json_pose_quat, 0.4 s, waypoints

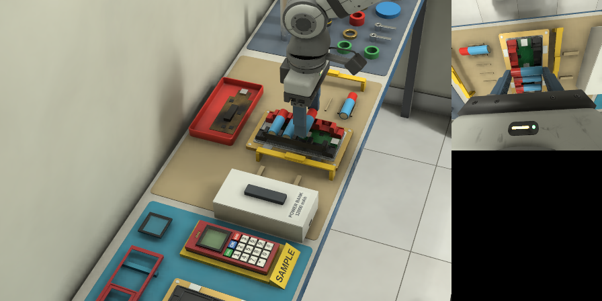R 600 41 65, -1 0 -100, 9 100 0, 64. Camera 387 948 896, 28 -66 -70, -95 -32 -7
{"arm": {"position": [0.600, 0.041, 0.065], "rotation": [0.005, -0.043, -0.999, -0.002], "gripper": 0.064}}

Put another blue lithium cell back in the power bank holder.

{"arm": {"position": [0.600, 0.040, 0.050], "rotation": [0.005, -0.048, -0.999, -0.002], "gripper": 0.054}}
